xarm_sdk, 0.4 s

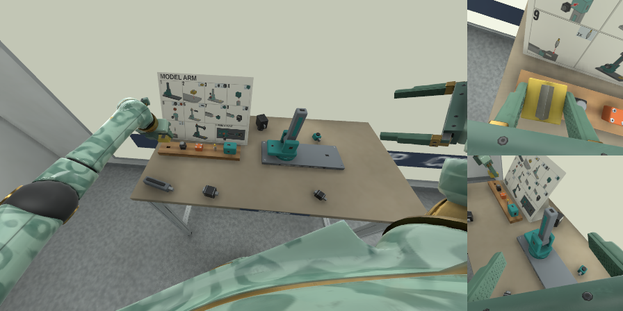R 290 -471 353, 77 40 -50, 61 -69 38, 110. L 675 109 102, 42 -14 -89, -33 -94 -1, 47. Base. Head -18 52. Camera 126 -23 580, 58 -19 -79, -31 -95 0
right.set_servo_cartesian([290.1, -470.5, 352.6, 142.4, -51.0, 72.4])
right.set_gripper_position(850)
left.set_servo_cartesian([675.2, 109.4, 102.2, -179.5, -26.6, -19.3])
left.set_gripper_position(364)
base.move(0.0, 0.0, 0.0)
head.move(-18.3, 52.3)

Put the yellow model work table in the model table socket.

right.set_servo_cartesian([290.0, -470.7, 352.7, 142.3, -51.0, 72.4])
left.set_servo_cartesian([650.6, 62.8, 187.2, -182.2, -27.7, -8.7])
left.set_gripper_position(336)
